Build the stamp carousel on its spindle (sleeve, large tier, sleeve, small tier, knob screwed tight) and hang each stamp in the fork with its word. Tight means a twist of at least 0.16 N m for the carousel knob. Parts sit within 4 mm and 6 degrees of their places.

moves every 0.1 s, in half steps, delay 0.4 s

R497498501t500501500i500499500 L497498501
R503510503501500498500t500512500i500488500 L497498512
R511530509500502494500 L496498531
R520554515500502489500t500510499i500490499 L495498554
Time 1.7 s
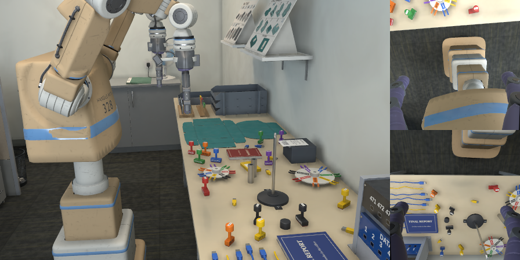C518 R492566510500600500495500600126t500426646i500574647e449493472 L467562586500600500506500400126t500575646i500426647e439490637

R528576521500502485500t500507499i500490499 L494498576
R534588523501502483500t500506500i500489500 L495498589
R537596524501504483500t500506500i500488500e553542509 L495498595
R537596524501504481500t500506500i500488500e551542519 L493498595
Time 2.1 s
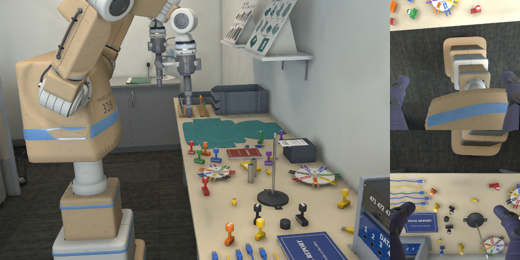C518 R494569510501600500495500600112t500435647i500564647e451494471 L467562588500600500506500400126t500575646i500426647e439490639

R537596524501504481500t500507500i500488500e551546523 L493498590
R538598523501504481500t500508500i500488500e553552529 L494498578e465506542
R539596521500504480500t500508500i500488500 L495498559e464500524
R539596521500502480500t500508500i500488500 L496496535e475496509
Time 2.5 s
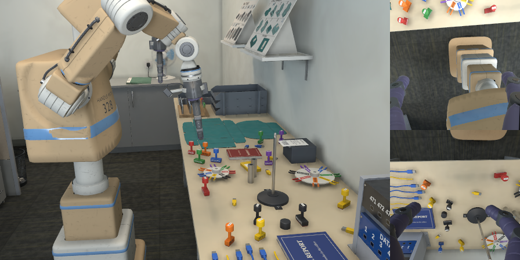C518 R502590515513599500498500600089t500445646i500550647e461502471 L466562608500600499505499400126t500575646i500426647e434492653

R538598523500502480500t500508500i500495500 L496496514
R539596521501502481500t500508500i500495500e549592527
R539596521501504481500t500512500e547608517
R532584516501504483500t500503500i500494499e535594521 L499498497
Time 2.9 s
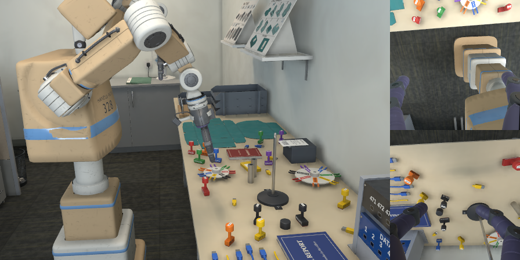C518 R511611520526597499500501600065t500454646i500536647e471512478 L465562623500600499506499400126t500575646i500426647e426494664

R523562512500502485500t500513497i500477493
R514538508t500504499i500495499
R506516502500500496500t500516497i500484495
Rt500498502i500512504
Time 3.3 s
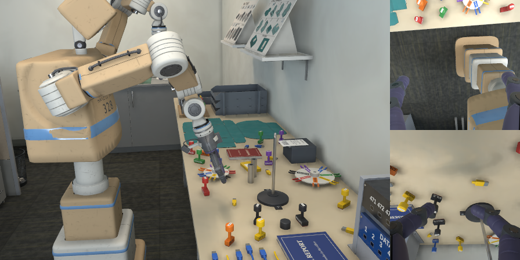C518 R519629525536593499502500600050t500464646i500530647e481530484 L465562624500600500506500400126t500575646i500426647e425493664

Ri500512503
Rt500493502
hold
R498496499i500502500
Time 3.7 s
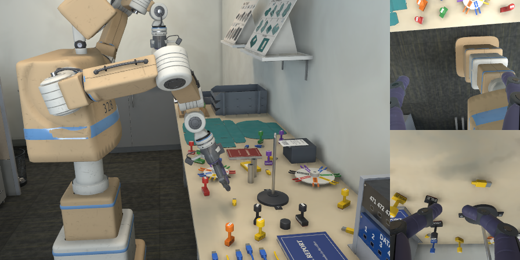C518 R522638527542591499503500600027t500474644i500517644e484539488 L465562624500600500506500400126t500575646i500426647e425493664

R496494498 L495496496
hold
R497496497
hold
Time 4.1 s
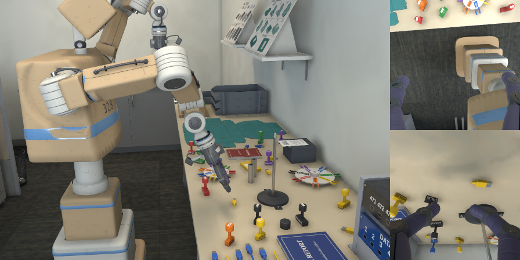C518 R522638527542591499503500600042t500471646i500529647e484539488 L465562624500600500506500400126t500575646i500426647e425493664

hold
B501500501
B505502510
B511506526
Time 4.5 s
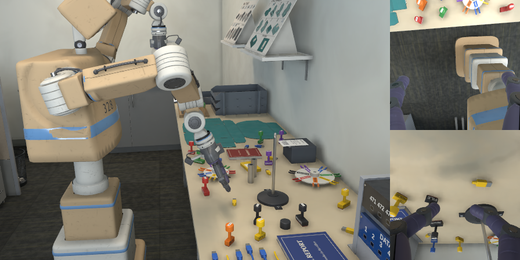C518 R522638527542591499503500600042t500471646i500529647e484539488 L465562624500600500505500400126t500575646i500426647e425493664

L499498502 B518509544
B524512557
B528515566
B529516569
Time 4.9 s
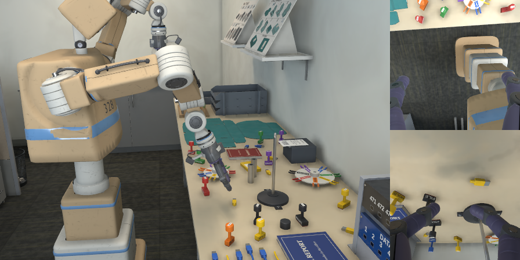C518 R524638529542591500501500600042t500471646i500529647e485539489 L465562625500600500507500400126t500575646i500426647e424493664

B527514565
B524512557
B520510546
B513506529
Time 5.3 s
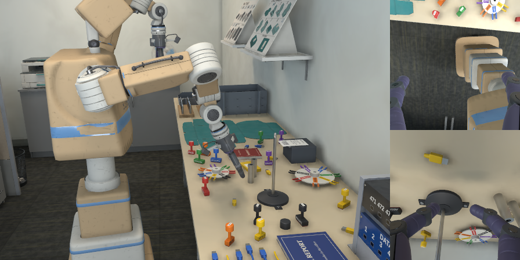C518 R535638552541591506487500599042t500471646i500529647e503539508 L463562639500600500522500402126t500575646i500426647e417493672

hold
hold
hold
hold
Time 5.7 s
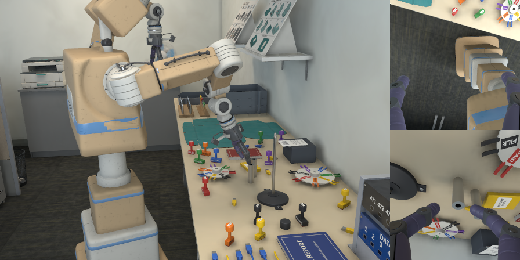C518 R544638583540591513469500595042t500471646i500529647e520539531 L458562656500600500539500408126t500575646i500426647e407493679

hold
R507508499 L500498500
R512518496e507526494
R519530497e509540495
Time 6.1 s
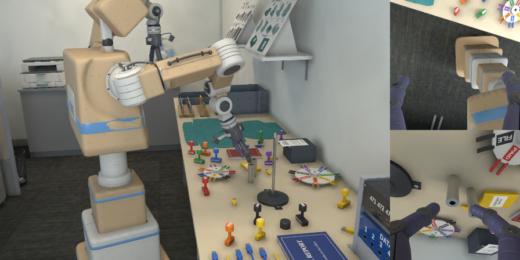C518 R544638584540591513469500595042t500471646i500529647e522538534 L457562655500600500539500408126t500575646i500426647e405493679

R520534500t500505500i500495500e508544497
R516534502
R512526503t500505500i500495500
R504514500t500505500i500495500e504522500
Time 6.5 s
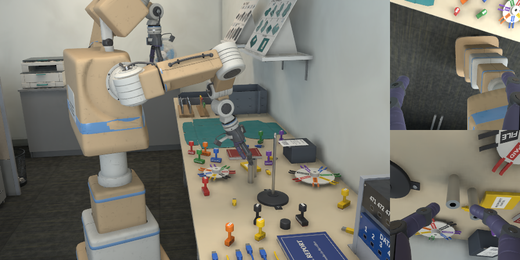C518 R547641584540591513469500595042t500471646i500529647e522541534 L457562656500600500539500408126t500575646i500426647e406493679

Rt500505500i500495500
R499498497t500505500i500495500
Rt500505500i500495500
Rt500505500i500495500
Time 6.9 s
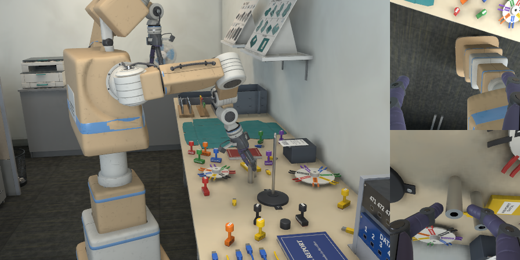C518 R550648585540591513469500595032t500476646i500524647e523548534 L457562656500600500539500408126t500575646i500426647e406493679

Rt500503500i500495500
Rt500506498i500492497
Rt500511495i500483493
R496490498t500517492i500476488
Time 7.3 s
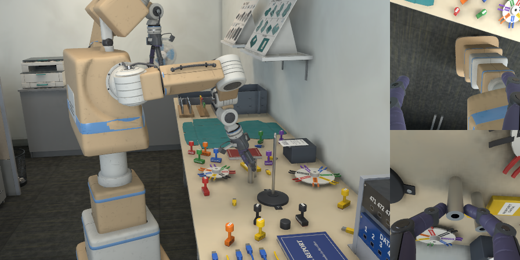C518 R550648585540591513469500595020t500482646i500519647e524550533 L457562656500600500539500408126t500575646i500426647e406493679

R494476498i500477489
R494456493t500516493i500476489
R495436485
R499420476t500516493
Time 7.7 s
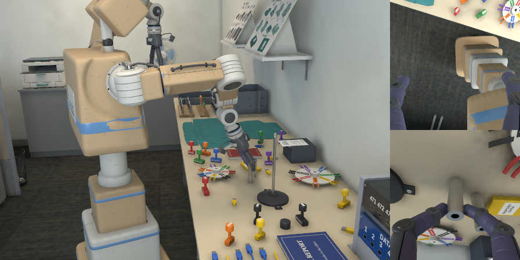C518 R550648585540591513468500595017t500483646i500517646e524550533 L457562656500600500539500408126t500575646i500426647e406493679

R508410466
R513402460e494434452
R516400457e489432450
R516402457
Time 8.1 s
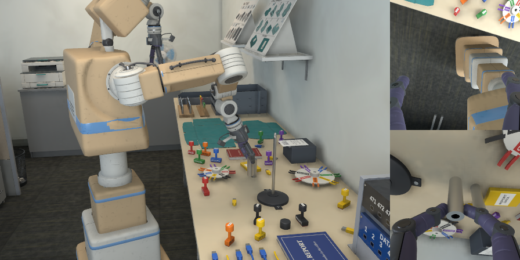C518 R549638583540591513468500595016t500484646i500517646e524544531 L457562656500600500539500408126t500575646i500426647e406493679

R517402455
R517400455
R516400457500502500500
R516404457e474454459
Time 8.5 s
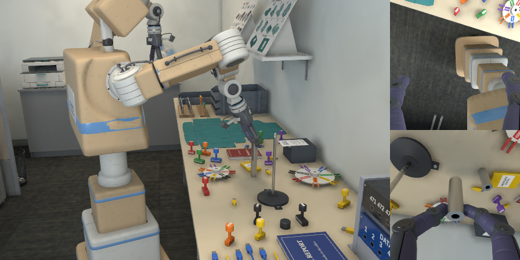C518 R552621576540591513468500595016t500484646i500517646e523531520 L457562656500600500539500408126t500575646i500426647e406493679

R517404455e471456462
R520416448e474466459
R524436438
R524458437
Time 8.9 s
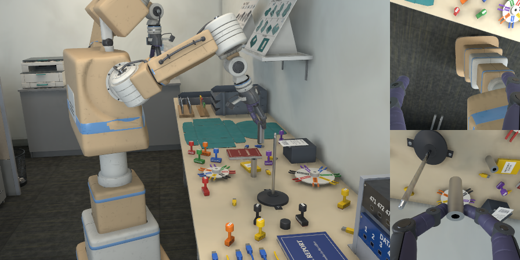C518 R556601567540591514469499595016t500484646i500517646e519520508 L457562656500600500539500408126t500575646i500426647e406493679

R522480442
R514492460
R506498481
hold
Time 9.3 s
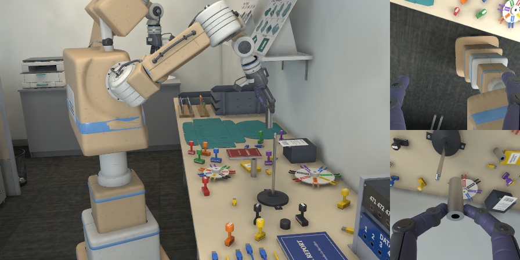C518 R561583555540591514469499595016t500484646i500517646e514513498 L457562656500600500539500408126t500575646i500426647e406493680

R497498501498500499500
hold
hold
hold
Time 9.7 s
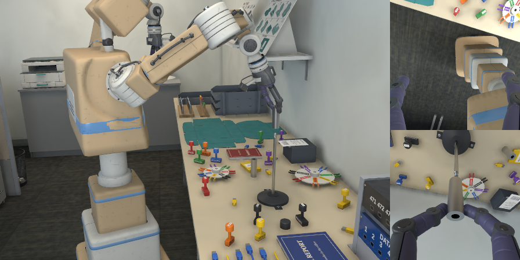C518 R564582548540591514469499595016t500484646i500517646e513514491 L457562655500600500539500408126t500575646i500426647e406493680

hold
R497496503
hold
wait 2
R498502499502500501500
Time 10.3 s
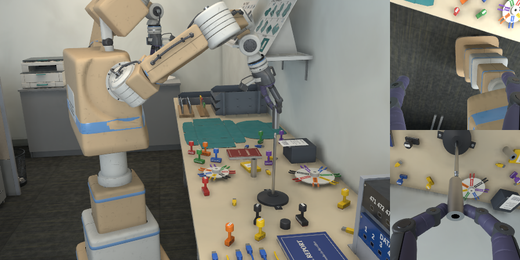C518 R564582548540591513469500595016t500484646i500517646e513514492 L457562656500600500539500408126t500575646i500426647e406493680

R499508497501500503500
R499516497501500503500
R500522500
R498530499
R498534499
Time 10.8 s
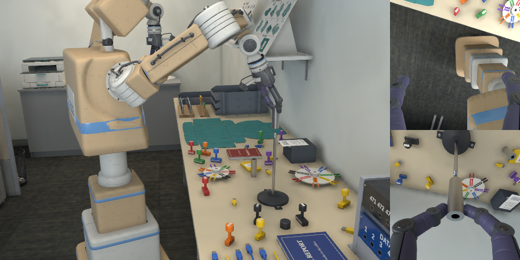C518 R564582549540591513469500595016t500484646i500517646e513514492 L457562656500600500539500408126t500575646i500426647e406493680

R498546499
R498560499e514526502
R498572499
R497578501
